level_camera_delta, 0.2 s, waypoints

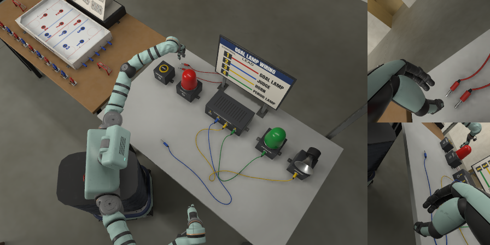R 3 1384 127, 4 100 1, -10 -1 99, 28, tips 13 19 104, 18 60 105, 4 60 106. L -54 1386 1080, -4 99 -10, -43 -11 -90, 28, tips 13 -19 104, 18 -59 105, 3 -59 105. Base. Camera 1526, -2 91 41, 100 3 0

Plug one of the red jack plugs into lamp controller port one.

R500500500500500500501t501499500i500499500m500500500 L534540530500497500501t500500500i501500500 B500500500
